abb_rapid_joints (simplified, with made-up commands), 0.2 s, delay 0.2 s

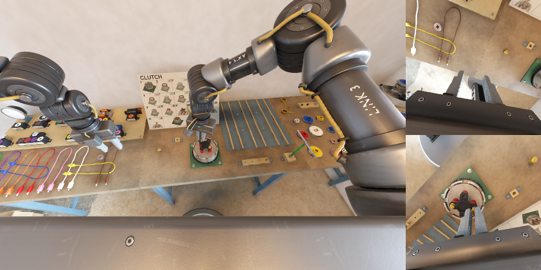R joints 108 -6 -122 96 -54 14 -148, 474 7 130, 0 0 -100, 35 94 0, 9. L joints 118 55 -120 135 -74 7 0, 386 345 194, 0 0 -100, 22 -98 0, 43. Torso joints 757. Base. Head 0 54. Camera 123 0 638, 58 0 -81, 0 -100 0
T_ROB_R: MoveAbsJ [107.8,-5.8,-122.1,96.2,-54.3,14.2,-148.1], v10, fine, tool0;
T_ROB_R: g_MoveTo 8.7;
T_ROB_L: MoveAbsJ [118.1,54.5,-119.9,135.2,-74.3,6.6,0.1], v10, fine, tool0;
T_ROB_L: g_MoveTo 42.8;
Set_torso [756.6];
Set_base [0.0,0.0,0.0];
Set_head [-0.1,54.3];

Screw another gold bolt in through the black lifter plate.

T_ROB_R: MoveAbsJ [106.9,-6.0,-122.6,95.7,-54.0,13.6,-148.4], v30, fine, tool0;
T_ROB_R: g_MoveTo 0.0;
Set_base [0.1,0.0,0.0];
